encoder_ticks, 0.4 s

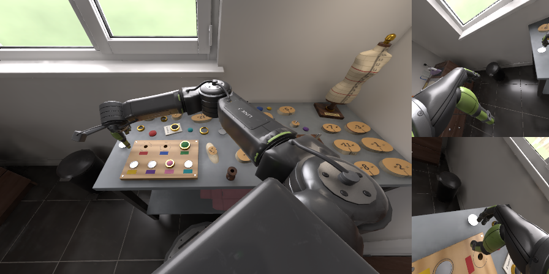R joints 86 12 -93 80 -126 68 -115, 581 29 68, -1 -1 -100, 98 18 -1, 49, tips 15 15 124, 24 78 125, 6 79 125, -10 40 66, -21 39 60. L joints 114 76 -70 99 88 -98 22, 424 418 361, 0 0 -100, -100 0 0, 96, tips 15 12 123, 21 -106 124, 4 -106 125, -13 -107 122, -28 -104 102. Torso joints 317. Base. Head -35 49. Camera 86 -42 522, 53 -38 -76, -57 -82 0
3021,2189,994,2958,609,2822,745,49,15,15,124,24,78,125,6,79,125,-10,40,66,-21,39,60,3350,2917,1251,3178,3052,932,2302,96,15,12,123,21,-106,124,4,-106,125,-13,-107,122,-28,-104,102,317,0,0,2048,1650,2609

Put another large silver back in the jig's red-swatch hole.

3001,2123,1001,2772,659,2710,577,49,15,14,124,24,78,125,6,80,125,-10,40,66,-21,39,60,3351,2917,1251,3179,3053,931,2303,96,15,12,123,21,-106,124,4,-106,125,-13,-107,122,-28,-104,102,317,0,0,2048,1650,2609
